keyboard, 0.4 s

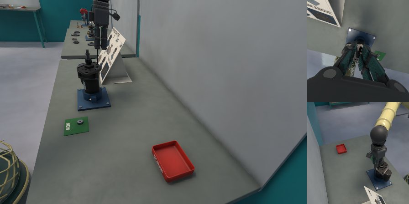R -227 196 767, -9 99 -4, 37 0 -93, 18. Base. Camera 464, 5 53 84, 100 -9 0

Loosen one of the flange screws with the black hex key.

> x18
